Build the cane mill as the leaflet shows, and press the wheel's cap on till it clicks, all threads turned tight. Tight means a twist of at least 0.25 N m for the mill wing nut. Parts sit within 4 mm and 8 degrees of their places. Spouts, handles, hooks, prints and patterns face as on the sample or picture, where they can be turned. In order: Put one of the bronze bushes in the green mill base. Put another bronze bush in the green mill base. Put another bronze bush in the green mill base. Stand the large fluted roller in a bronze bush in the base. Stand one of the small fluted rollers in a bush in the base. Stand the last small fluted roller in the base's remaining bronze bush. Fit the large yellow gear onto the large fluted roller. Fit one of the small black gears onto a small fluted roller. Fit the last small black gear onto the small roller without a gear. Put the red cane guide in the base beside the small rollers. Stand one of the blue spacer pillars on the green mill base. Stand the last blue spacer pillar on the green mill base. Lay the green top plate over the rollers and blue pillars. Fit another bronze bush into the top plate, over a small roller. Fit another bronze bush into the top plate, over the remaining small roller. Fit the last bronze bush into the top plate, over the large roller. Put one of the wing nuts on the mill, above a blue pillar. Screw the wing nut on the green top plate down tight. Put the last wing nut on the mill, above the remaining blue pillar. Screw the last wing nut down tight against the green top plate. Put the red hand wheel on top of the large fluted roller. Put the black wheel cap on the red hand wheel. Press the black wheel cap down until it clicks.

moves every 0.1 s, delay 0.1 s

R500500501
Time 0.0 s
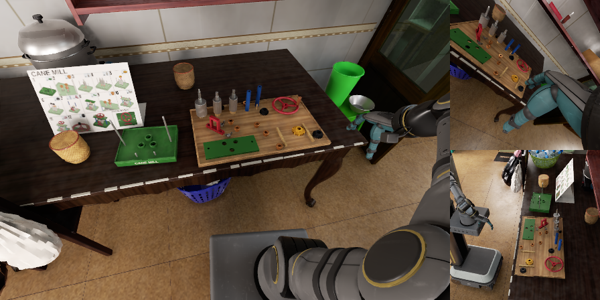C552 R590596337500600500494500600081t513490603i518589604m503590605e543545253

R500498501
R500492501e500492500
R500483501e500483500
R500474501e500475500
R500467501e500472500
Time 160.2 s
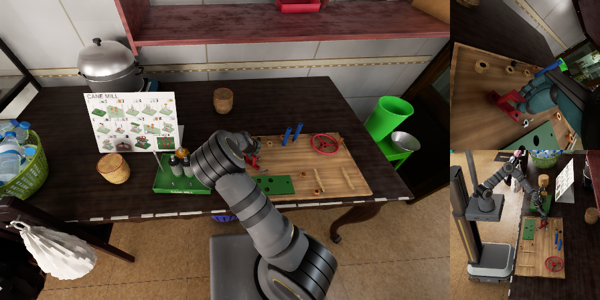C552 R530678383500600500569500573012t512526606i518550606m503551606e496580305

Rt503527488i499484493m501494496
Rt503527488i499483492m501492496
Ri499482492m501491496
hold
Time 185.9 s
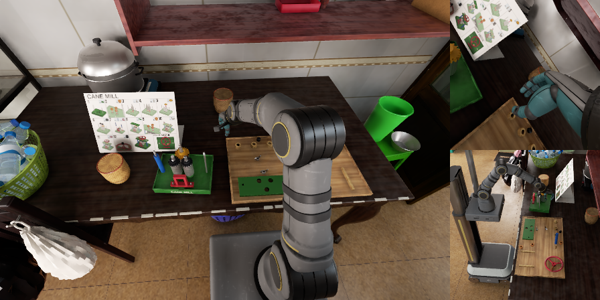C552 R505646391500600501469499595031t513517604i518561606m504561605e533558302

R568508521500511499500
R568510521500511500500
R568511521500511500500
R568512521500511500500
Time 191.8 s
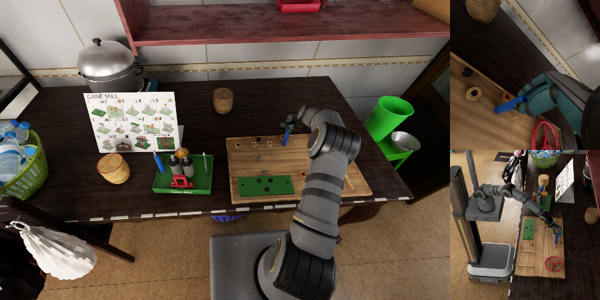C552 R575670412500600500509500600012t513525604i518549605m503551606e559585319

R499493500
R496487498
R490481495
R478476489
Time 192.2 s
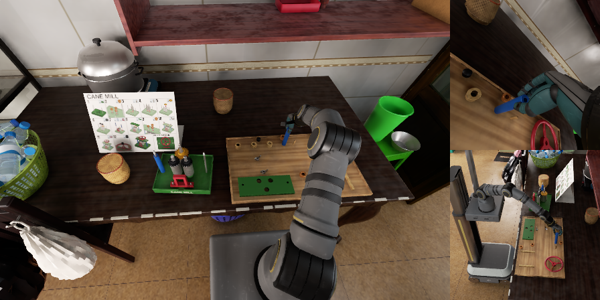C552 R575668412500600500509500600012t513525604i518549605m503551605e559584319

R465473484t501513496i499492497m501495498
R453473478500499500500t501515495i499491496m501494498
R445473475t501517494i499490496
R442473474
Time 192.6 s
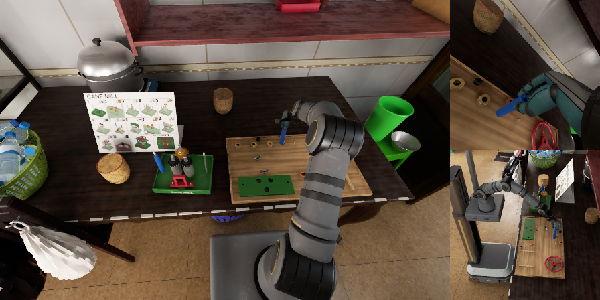C552 R565660408500600500509500600012t513525604i518549605m503551605e553574315

R441473473m500493497
R441473473499499500500
R441473473
R441473474
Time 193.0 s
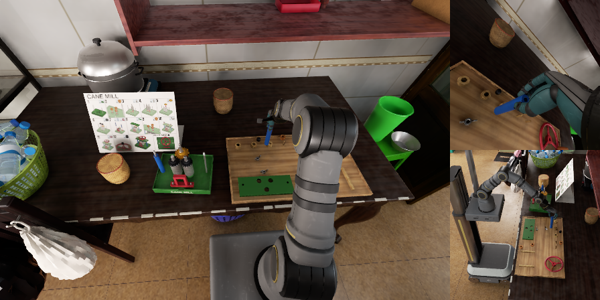C552 R543651398500600500508500600011t513526604i518549605m503551606e537560305

R441473474
R441474474500499500500
R441474473
R441473473
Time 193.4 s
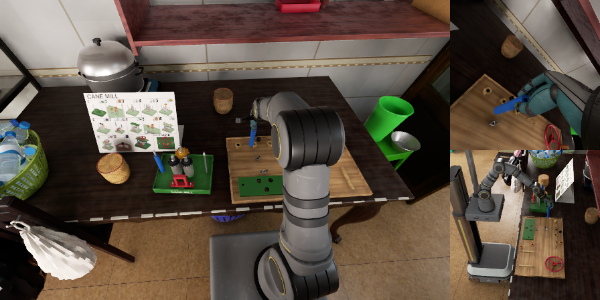C552 R526643390500600500507500600011t513526604i518549605m503551606e528555297

R441473473499499500500
R441473474
R441473474
R441474474500499500500
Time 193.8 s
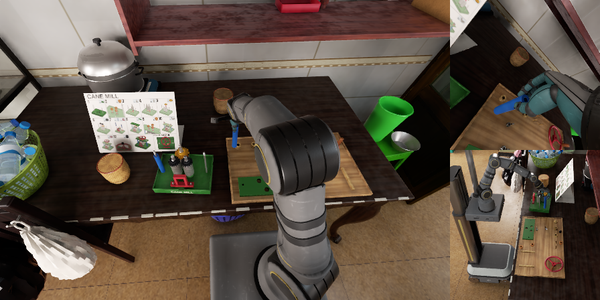C552 R504633381500600500506500600011t513526604i518549605m503551606e520551285

R442474474e490496480
R448480477e490498484
R457486480500499501500e490500489
R472495487
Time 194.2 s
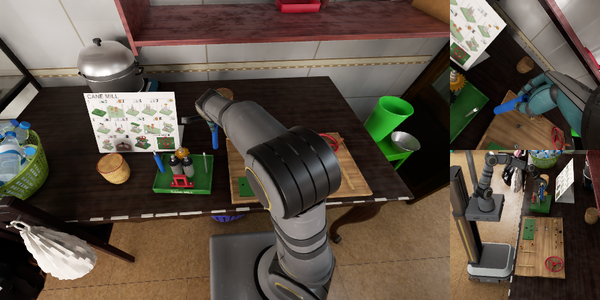C552 R485625372500600500505500600011t513526604i518549605m503551606e517550279

R484500493
R494502498
hold
hold
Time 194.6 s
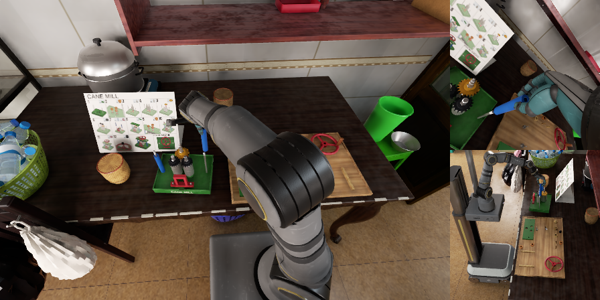C551 R484623370500600500504500600011t513526604i518549605m503551606e521549279

hold
hold
hold
R502500500
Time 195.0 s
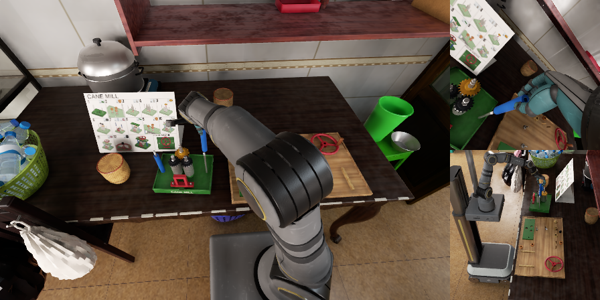C552 R479625370500600500505500600011t513526604i518549605m503551606e515551279

hold
hold
R502499501
hold
hold
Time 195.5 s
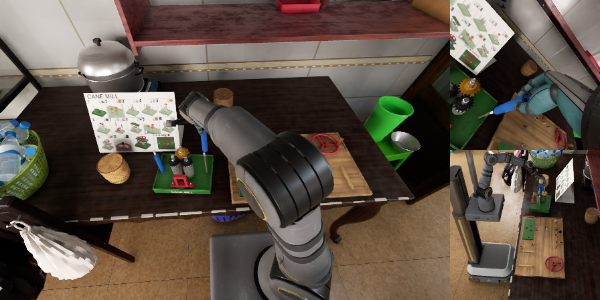C552 R479625370500600500505500600011t513526604i518549605m503551606e516550279

hold
Rm501492496
hold
hold
R500500500
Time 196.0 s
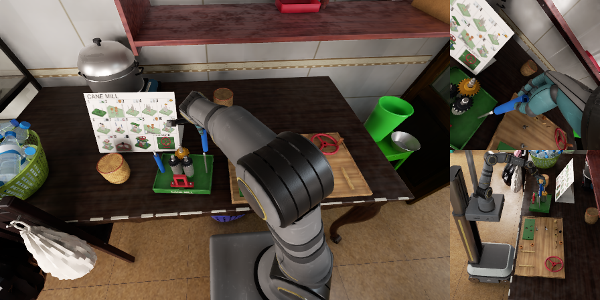C552 R479625370500600500505500600011t513526604i518549605m503551605e516550279

R500500499500500499500
R498501498
R498501497
R497502497
R497502497501500499500
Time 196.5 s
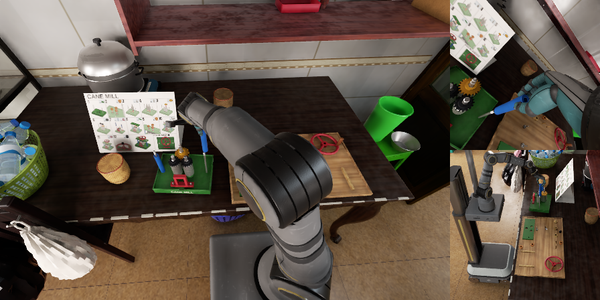C552 R479626369500600500505500600011t513526604i518549605m503551605e515551278

R497503498
R499504498
R500505499
R501506500
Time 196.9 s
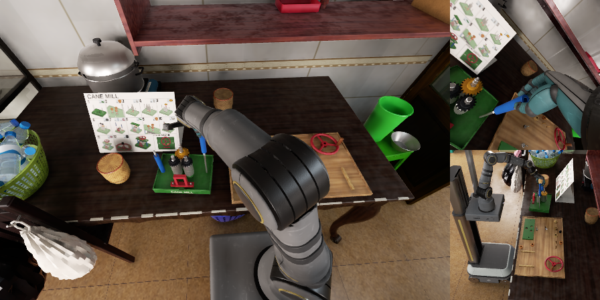C551 R482626369501600501504499600011t513526604i518549605m503551605e519549279

R501506501
R501505501
hold
hold
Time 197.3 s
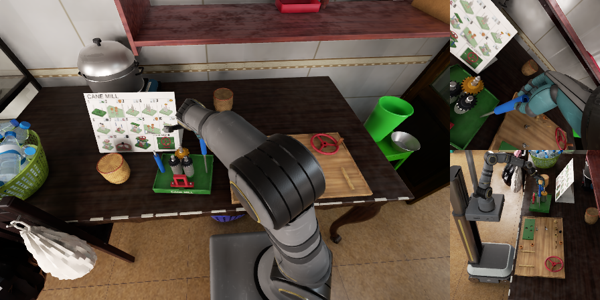C551 R482628369501600501504499600011t513526604i518549605m503551605e518550279

hold
R501504500
R501510500
R501520500
